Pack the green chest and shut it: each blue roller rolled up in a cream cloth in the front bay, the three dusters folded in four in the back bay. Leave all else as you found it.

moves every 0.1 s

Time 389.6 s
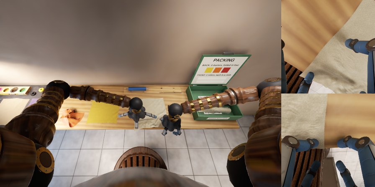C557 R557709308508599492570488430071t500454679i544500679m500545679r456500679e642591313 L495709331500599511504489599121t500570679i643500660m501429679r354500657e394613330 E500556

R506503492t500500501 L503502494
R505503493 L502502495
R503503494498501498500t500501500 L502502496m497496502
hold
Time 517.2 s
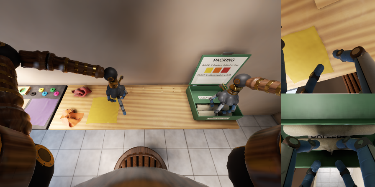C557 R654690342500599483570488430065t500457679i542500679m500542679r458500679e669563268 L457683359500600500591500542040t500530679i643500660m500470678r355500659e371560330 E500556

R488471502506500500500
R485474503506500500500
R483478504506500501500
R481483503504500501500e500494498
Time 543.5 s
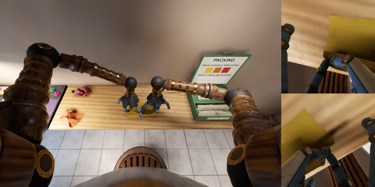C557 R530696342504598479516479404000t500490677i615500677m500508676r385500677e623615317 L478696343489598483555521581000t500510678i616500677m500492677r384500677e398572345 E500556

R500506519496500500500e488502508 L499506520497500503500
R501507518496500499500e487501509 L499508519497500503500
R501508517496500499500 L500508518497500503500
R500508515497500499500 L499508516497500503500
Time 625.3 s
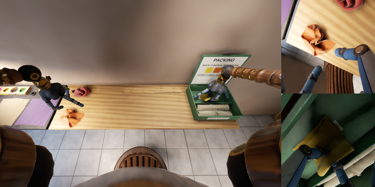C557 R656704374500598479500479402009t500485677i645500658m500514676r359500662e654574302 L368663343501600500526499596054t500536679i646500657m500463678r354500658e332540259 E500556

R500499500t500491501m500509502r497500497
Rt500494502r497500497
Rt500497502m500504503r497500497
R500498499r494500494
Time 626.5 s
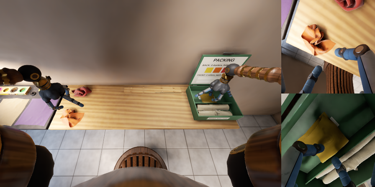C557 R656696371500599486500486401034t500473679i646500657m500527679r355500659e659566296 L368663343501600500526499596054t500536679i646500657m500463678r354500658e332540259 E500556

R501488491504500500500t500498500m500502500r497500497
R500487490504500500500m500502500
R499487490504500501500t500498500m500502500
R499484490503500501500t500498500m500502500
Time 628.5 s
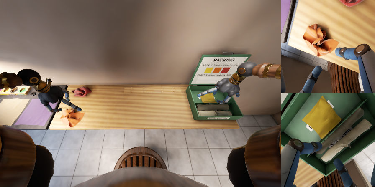C557 R645672357500600500500500400050t500466679i646500657m500535679r354500657e666541274 L365668339501600500535500594056t500538679i646500657m500462678r354500658e331542257 E500556

R468486493 L488519485500507500500
R467486492 L488519485500507500500m500498500
R467488493 L489518485500507500500t500501500
R467489494 L491518486500507500500
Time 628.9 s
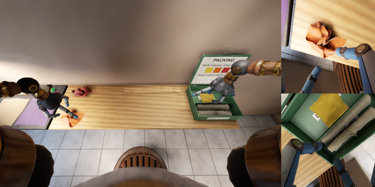C557 R631666354501600500499500400050t500466679i646500657m500535679r354500657e664534276 L360677333501600500545500589060t500539679i646500657m500460678r354500658e330546253 E500556

R466491494e501505502 L493517488500506501500
R466491495e503512501 L493516489501504501500
R466493495 L494516489501503500500
R465493496 L494516489500503500500
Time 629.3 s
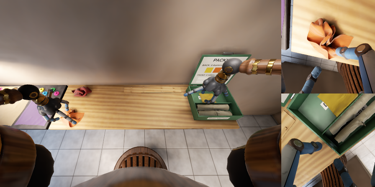C557 R616663353501600500500500400050t500466679i646500657m500535679r354500657e664535279 L357684328501600500551499586060t500540679i646500657m500460678r354500658e329550250 E500556

R464493497 L494516490500503500500
R464494497 L494515492500503500500
R467496496 L496514493500503500500
R470497496 L499512495500503500500
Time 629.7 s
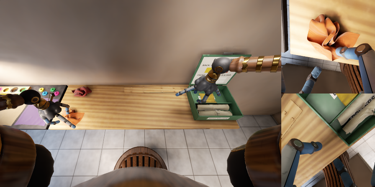C557 R601660352501600500500500400050t500466679i646500657m500535679r354500657e661534286 L355691325501600500555500583060t500540679i646500657m500460678r354500658e329554248 E500556

R471498496 L500511498500502501500
R472499496 L500511499
R472500496 L501510499
R473500496 L501510499
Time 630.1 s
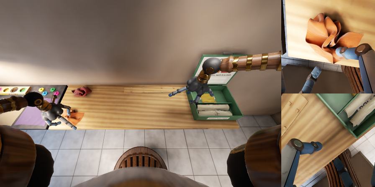C557 R588660350500600500500500400050t500466679i646500657m500535679r354500657e657534293 L355696325500600500556500583060t500540679i646500657m500460678r354500658e329558249 E500556

R475500496 L501509499
R478500496 L501508499
R483500496 L501506499
R488500496 L501504499
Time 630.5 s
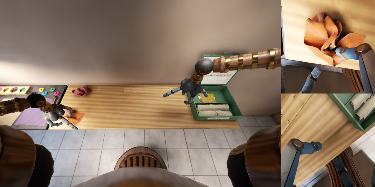C557 R579660349500600500500500400050t500466679i646500657m500535679r354500657e654536300 L355700325500600500556500583060t500540679i646500657m500460678r354500658e329561250 E500556

R495499498
R499499499
hold
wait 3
R502500499
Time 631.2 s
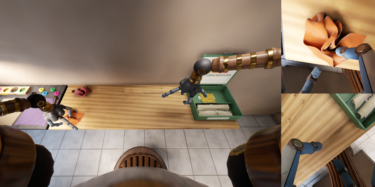C557 R578660349500600500500500400050t500466679i646500657m500535679r354500657e653536301 L355700325500600500556500583060t500540679i646500657m500460678r354500658e329561250 E500556

R502501499
hold
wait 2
Lm500501500
Lt500495498i497500503m500508497r502500501
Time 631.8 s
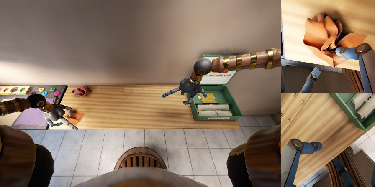C557 R578660349500600500500500400050t500466679i646500657m500535679r354500657e653536301 L355700325500600500556500583060t500540679i646500657m500461678r354500658e329561250 E500556

Lt500498500i500500501m500501500r501500500
Lt500496499i499500501m500506498
Lt500490496i496500503m500514494r505500504
Lt500500501i500500499m500500501r499500499
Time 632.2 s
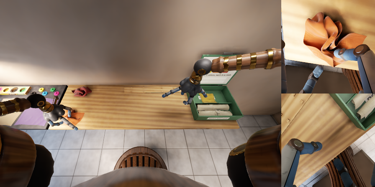C557 R578660349500600500500500400050t500466679i646500657m500535679r354500657e653536301 L355700325500600500556500583041t500531676i641500662m500471674r357500660e329561250 E500556

Lt500495499i501500499m500507498r502500502
Lt500506503i503500497m500491504r496500497
Lt500503501i506500494m500496502
Lt500499500i505500496m500501501r500500501
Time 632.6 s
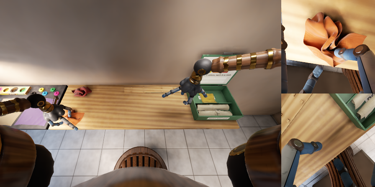C557 R578660349500600500500500400050t500466679i646500657m500535679r354500657e653536301 L355700325500600500556500583050t500535678i639500664m500466678r354500657e329561250 E500556

L500500499t500499501i507500494m500499502r499500500
Lt500497501m500502501
L501499499t500496499i503500497m500507498r501500500
Lt500499500i503500497m500501500r499500499
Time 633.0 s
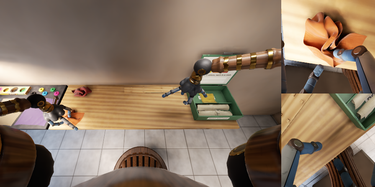C557 R578660349500600500500500400050t500466679i646500657m500535679r354500657e653536301 L355701325500600500556500583041t500531678i643500660m500471678r355500658e329562250 E500556

Lt500498499m500502499
Lt500494498i501500499m500507497r503500503
Lt500500501i504500497m500500501r499500500
Lt500499499i503500497m500503499r501500500
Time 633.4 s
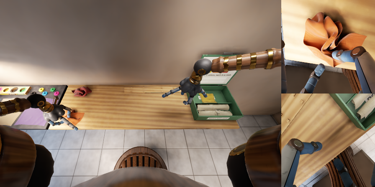C557 R578660349500600500500500400050t500466679i646500657m500535679r354500657e653536301 L355700325500600500556500583036t500529678i643500660m500474677r355500658e329561250 E500556

Lt500492497i500500499m500512495r504500503
Lt500499500i502500498m500501500r500500499
Lt500494498i497500503m500507497r499500499
Lt500505503i503500498m500491504r497500497
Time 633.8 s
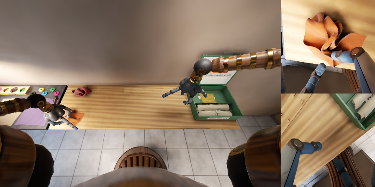C557 R578660349500600500500500400050t500466679i646500657m500535679r354500657e653536301 L355700325500600500556500583025t500524676i644500659m500479675r361500664e329561250 E500556

Lt500504502m500494503r493500494
Lt500500501i501500499m500500501r494500495
Lt500500501i501500499m500498502r492500493
Lt500496498i499500500m500505498r496500497
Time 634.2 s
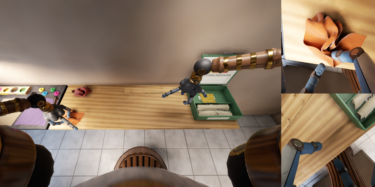C557 R578660349500600500500500400050t500466679i646500657m500535679r354500657e653536301 L355700325500600500556500583032t500526678i645500658m500475678r357500660e329561250 E500556

Lt500489495i496500503m500515493r502500501
Lt500499499i500500499m500502499r498500498
L501500499t500497499i497500503m500505498r502500502
Lt500504504i503500497m500492505r497500497
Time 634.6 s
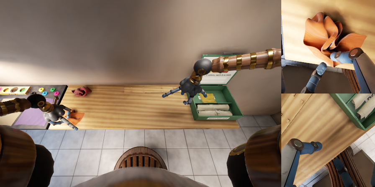C557 R578660349500600500500500400050t500466679i646500657m500535679r354500657e653536301 L355701325500600500556500583020t500521676i643500660m500482675r356500659e329562250 E500556

Lt500499500i500500501m500502500r501500501
Lt500504503i503500497m500495504r498500498
Lt500498499i501500499m500502499r497500497
Lt500492497i497500503m500510495r500500499
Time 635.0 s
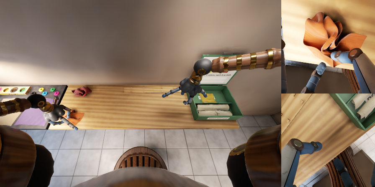C557 R578660349500600500500500400050t500466679i646500657m500535679r354500657e653536301 L355701325500600500556500583022t500522677i642500661m500480677r358500661e329562250 E500556

Lt500498501i503500497m500500501r496500497
Lt500499500i503500497m500502500r496500497
Lt500504503i504500496m500494504r494500494
Lt500497499i501500500m500503499r497500497
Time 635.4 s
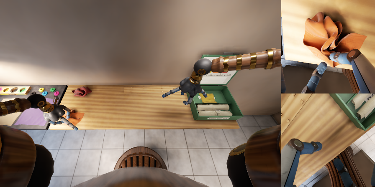C557 R578660349500600500500500400050t500466679i646500657m500535679r354500657e653536301 L355701325500600500556500583019t500520678i645500658m500482677r356500659e329562250 E500556

Lt500492496i493500506m500511494r504500503
Lt500498501i501500500m500500502r498500499
Lt500498499i499500500m500504498r501500501
Lt500504503i506500495m500493504r497500497
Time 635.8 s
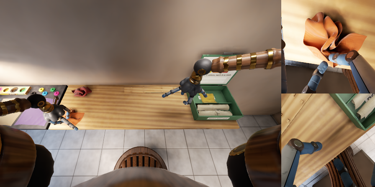C557 R578660349500600500500500400050t500466679i646500657m500535679r354500657e653536301 L355701325500600500556500583009t500516677i641500662m500487676r356500659e329562250 E500556

Lt500498499i504500497m500502499r500500499
Lt500492496i501500499m500510495r505500504
Lt500499501i503500497m500500502r498500499
Lt500499500i500500499m500502499r500500501
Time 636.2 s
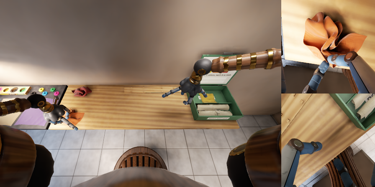C557 R578660349500600500500500400050t500466679i646500657m500535679r354500657e653536301 L355701325500600500556500583004t500513676i644500659m500489676r356500659e329562250 E500556

Lt500505504i503500497m500493505r497500497
Lt500499499i501500500m500502499r500500499
Lt500493496i496500504m500510495r503500503
Lt500498501i501500500m500501502r496500497
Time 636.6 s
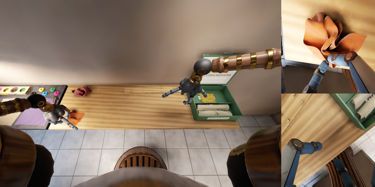C557 R578660349500600500500500400050t500466679i646500657m500535679r354500657e653536301 L355701325500600500556500583000t500511676i643500660m500492675r359500662e329562250 E500556

Lt500497499i499500501m500504498r496500497
Lt500490495i496500503m500514491r501500501
Lt500484490i492500506m500523484r507500506
Lt500486492i492500506m500520487r508500507
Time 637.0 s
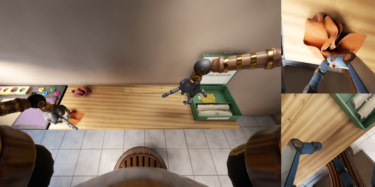C557 R578660349500600500500500400050t500466679i646500657m500535679r354500657e653536301 L355701325500600500556500583000t500510676i638500664m500491676r360500663e329562250 E500556

Lt500485491i492500506m500523485r509500507
Lt500485490i492500505m500523484r508500505
Li492500505m500524483r505500503
Lt500484490i492500505r502500501
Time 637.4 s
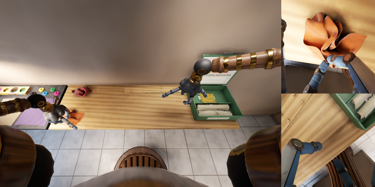C557 R578660349500600500500500400050t500466679i646500657m500535679r354500657e653536301 L355701325500600500556500583000t500510677i629500670m500491676r374500673e329562250 E500556

Li492500505r498500499
Li491500505
Li492500504
Li494500503
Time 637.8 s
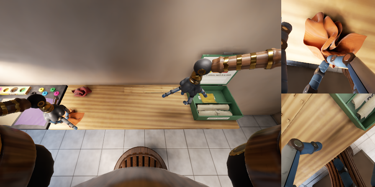C557 R578660349500600500500500400050t500466679i646500657m500535679r354500657e653536301 L355701325500600500556500583000t500510677i619500675m500491676r372500672e329562250 E500556

Li495500502r499500499
hold
hold
hold
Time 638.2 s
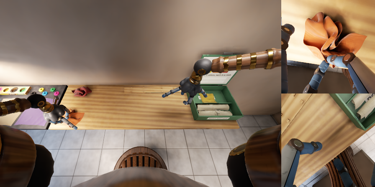C557 R578660349500600500500500400050t500466679i646500657m500535679r354500657e653536301 L355701325500600500556500583000t500510677i615500677m500491676r375500674e329562250 E500556

L501494500500499499500
L501489500
L502485500500498499500
L503482501500498498500
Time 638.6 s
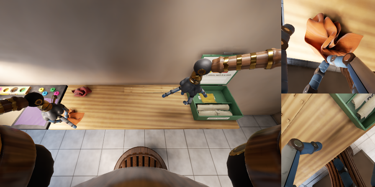C557 R578660349500600500500500400050t500466679i646500657m500535679r354500657e653536301 L355696325502600500554499584000t500510677i615500677m500491676r376500674e329559249 E500556

L503479502500498498500
L503477502
L504476502500498499500
L504474503500498498500
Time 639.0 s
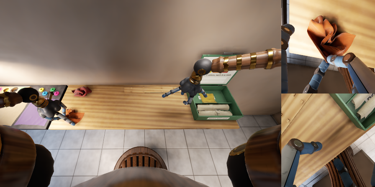C557 R578660349500600500500500400050t500466679i646500657m500535679r354500657e653536301 L356686327504600500552498585000t500510677i615500677m500491676r376500674e329552248 E500556

L506475502500498498500
L506475502500498498500
L507475503500497498500e501490497
L508474504500496497500
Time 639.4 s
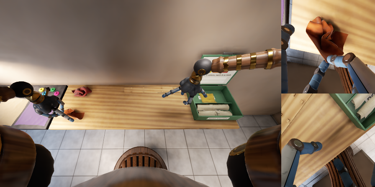C557 R578661349500600500500500400050t500466679i646500657m500535679r354500657e653536301 L359675329507600500549496587000t500510677i615500677m500491676r376500674e330546246 E500556

L511473504499496496500
L513471505499496496500
L515470507499495497500
L517470507499495497500
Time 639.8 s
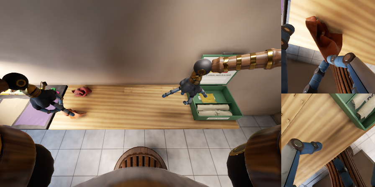C557 R578661349500600500500500400050t500466679i646500657m500535679r354500657e653536301 L365663331512599500542495591000t500510677i615500677m500491676r376500674e331540245 E500556

L519470507500496496500
L519470507500496496500
L520472507499496496500
L522474508499496496500
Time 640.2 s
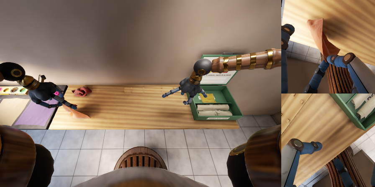C557 R578661349500600500500500400050t500466679i646500657m500535679r354500657e653536301 L374650335517599500536494593000t500510677i615500677m500491676r376500674e332534246 E500556

L522476508499495496500
L522478508499495496500
L523480508499496497500
L524481507499497497500
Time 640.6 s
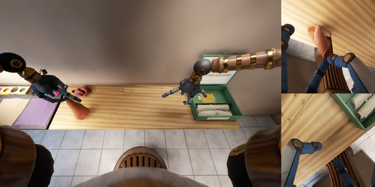C557 R578661349500600500500500400050t500466679i646500657m500535679r354500657e653536301 L384641339522598500529494595000t500510677i615500677m501491676r376500674e333530250 E500556

L526481507499497497500
L527482507499496497500
L529483508499496497500
R501499499 L530483508499496497500
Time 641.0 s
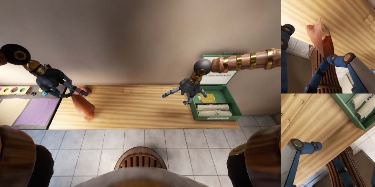C557 R578661349500600500500500400050t500466679i646500657m500535679r354500657e653536301 L396634342526597499523495597000t500510677i615500677m501491676r376500674e335526255 E500556

L531484508499496497500
L532485507499496497500e500507516
L532486507500497497500e498517516
L532487507500497497500e500511517
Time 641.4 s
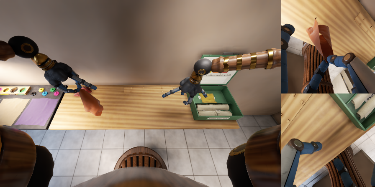C557 R578660349500600500500500400050t500466679i646500657m500535679r354500657e653536301 L409627346530596500518495598000t500510677i615500677m501491676r376500674e335527261 E500556

L531489506499496497500
L531490506499496497500
L530492506499496497500
L529494506499497497500
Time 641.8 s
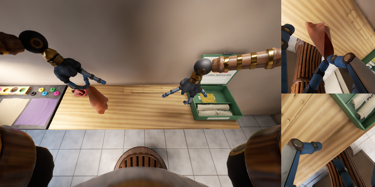C557 R578660349500600500500500400050t500466679i646500657m500535679r354500657e653536300 L423623349533594500512496599000t500510677i615500677m501491676r376500674e337526269 E500556

L528495505499498497500
L527496505500498498500
L528497505500498498500
L530497504500498498500
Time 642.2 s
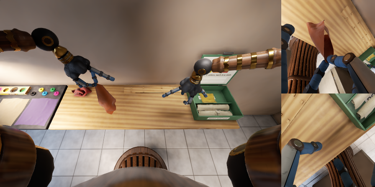C557 R578660349500600500500500400050t500466679i646500657m500535679r354500657e653536300 L435622352536593500508497600000t500510677i615500677m501491676r376500674e341525278 E500556

L530497504500499498500
L530497504499499498500
L529497504499498498500
L529498504
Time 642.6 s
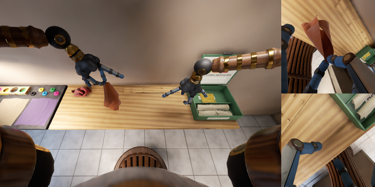C557 R578660349500600500500500400050t500466679i646500657m500535679r354500657e653536300 L448621354538593499506498600000t500510677i615500677m501491676r376500674e345524288 E500556

L528498503500499498500
L527498503500498498500e506512521
L524498502500498498500e504520520
L522498502500499498500e506515519
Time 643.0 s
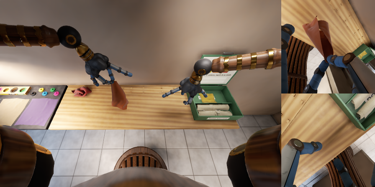C557 R578660349500600500500500400050t500466679i646500657m500535679r354500657e653536300 L460621356540592500504499600000t500510677i615500677m501491676r376500674e349527297 E500556

L519498502500499498500e508508517
L517498501499498498500e508504514
L514499500500498498500e507503511
L510499500500498498500e505503508
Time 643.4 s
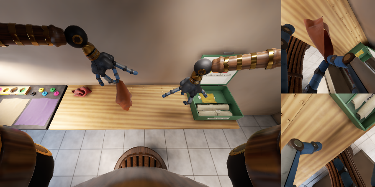C557 R578661349500600500500500400050t500466679i646500657m500535679r354500657e653536300 L467621356542591500501499600000t500510677i615500677m501491676r376500674e352529302 E500556

L505499499e504503506
L501499499e503502504
Le501502502
hold
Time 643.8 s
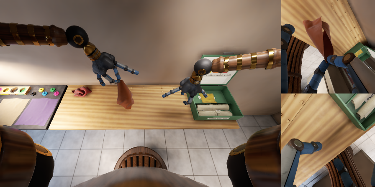C557 R578660349500600500500500400050t500466679i646500657m500535679r354500657e653536300 L468620357543590500500500600000t500510677i615500677m501491676r376500674e352528303 E500556

hold
hold
L499500499
hold
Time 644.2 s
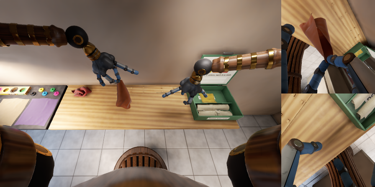C557 R578660349500600500500500400050t500466679i646500657m500535679r354500657e653536300 L468620357543590500500500600000t500510677i615500677m501491676r376500674e352529303 E500556

hold
hold
hold
L499499498500500501500
